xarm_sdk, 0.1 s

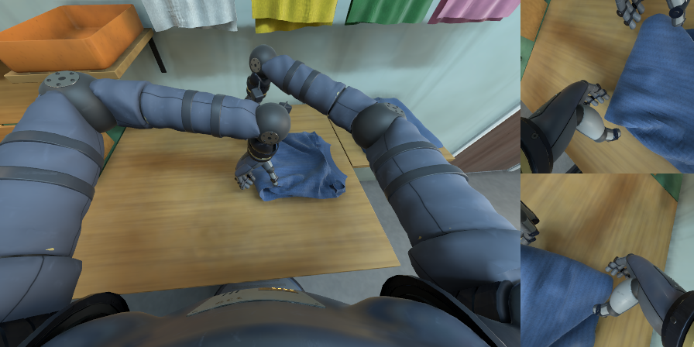R 595 -14 883, -6 -39 -92, 13 91 -39, 75, tips 15 2 124, 22 92 125, 4 92 125, -13 93 122, -28 94 108. L 400 -24 873, -19 -34 -92, -43 -81 39, 65, tips 15 -7 124, 21 -87 125, 4 -87 125, -13 -87 122, -27 -90 109. Base. Head -3 54. Camera 123 -4 1298, 58 -3 -81, -5 -100 0
right.set_servo_cartesian([595.5, -14.4, 882.8, -156.8, -0.2, 171.9])
right.set_gripper_position(664)
right.move_thumb(14.7, 2.0, 124.3)
right.move_index(21.5, 92.1, 125.4)
right.move_middle(3.6, 92.0, 125.3)
right.move_ring(-12.7, 92.7, 121.9)
right.move_little(-27.6, 93.9, 107.5)
left.set_servo_cartesian([400.3, -23.6, 872.7, 157.0, 0.4, -27.9])
left.set_gripper_position(578)
left.move_thumb(14.7, -6.7, 124.4)
left.move_index(21.2, -86.7, 125.2)
left.move_middle(4.3, -87.3, 124.9)
left.move_ring(-12.6, -87.4, 121.6)
left.move_little(-27.2, -90.1, 108.9)
base.move(0.0, 0.0, 0.0)
head.move(-2.8, 54.5)

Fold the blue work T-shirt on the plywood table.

right.set_servo_cartesian([594.8, -13.3, 869.8, -157.0, -0.1, 172.0])
right.set_gripper_position(666)
right.move_thumb(14.7, 2.4, 124.3)
right.move_index(21.5, 92.3, 125.4)
right.move_middle(3.6, 92.2, 125.3)
right.move_ring(-12.6, 92.9, 121.9)
right.move_little(-27.5, 93.3, 107.7)
left.set_servo_cartesian([399.7, -25.6, 861.6, 157.0, 0.2, -28.0])
left.set_gripper_position(581)
left.move_thumb(14.8, -7.2, 124.4)
left.move_index(21.1, -86.6, 125.1)
left.move_middle(4.3, -87.5, 124.9)
left.move_ring(-12.6, -86.9, 121.6)
left.move_little(-27.0, -90.0, 109.0)
head.move(-2.7, 54.5)
